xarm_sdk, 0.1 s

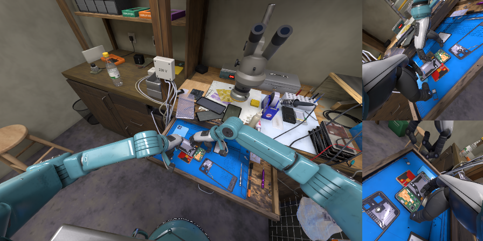R 507 -45 30, -3 -7 -100, 34 94 -7, 64, tips 15 7 124, 21 86 126, 4 87 126. L 440 75 82, -2 1 -100, -90 43 2, 14, tips 17 -26 106, 18 -67 107, 6 -43 74. Base. Camera 194 11 584, 65 9 -75, 14 -99 0
right.set_servo_cartesian([507.0, -45.0, 30.5, -175.9, -0.1, 160.1])
right.set_gripper_position(565)
right.move_thumb(15.1, 7.4, 124.2)
right.move_index(21.1, 85.9, 125.5)
right.move_middle(3.7, 86.5, 125.7)
left.set_servo_cartesian([440.3, 75.0, 82.1, 178.8, 0.3, -115.8])
left.set_gripper_position(123)
left.move_thumb(17.3, -26.1, 106.1)
left.move_index(17.5, -66.6, 107.4)
left.move_middle(6.0, -43.3, 74.2)
base.move(0.0, 0.0, 0.0)

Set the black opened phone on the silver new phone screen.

right.set_servo_cartesian([506.7, -44.8, 30.6, -176.0, -0.1, 160.1])
right.set_gripper_position(563)
right.move_thumb(15.2, 7.1, 124.2)
right.move_index(21.2, 86.3, 125.1)
left.set_servo_cartesian([445.2, 48.9, 70.5, 178.6, 0.1, -115.7])
left.set_gripper_position(126)
left.move_thumb(17.3, -26.5, 106.4)
left.move_index(17.4, -66.8, 107.6)
left.move_middle(5.8, -43.4, 74.4)
